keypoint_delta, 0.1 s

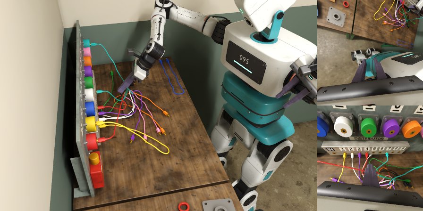R -174 806 1048, -62 78 -2, -2 0 100, 0. L 421 614 742, -23 91 34, -48 -41 78, 28. Base. Camera 953, 0 65 76, 100 0 0

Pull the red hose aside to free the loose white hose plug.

R534522490498497488495497488 L500500500498498503502501496
